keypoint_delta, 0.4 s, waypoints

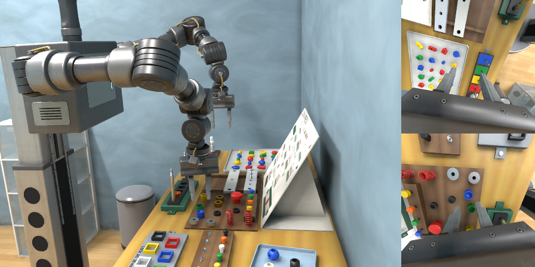R -24 440 1058, 0 100 1, -99 0 -10, 35. L 64 320 1481, 0 100 0, -98 0 18, 54. Base. Camera 502, -1 23 97, 100 6 0

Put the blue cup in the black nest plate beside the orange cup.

R498513482499500503500500495 L500500500 B500500500
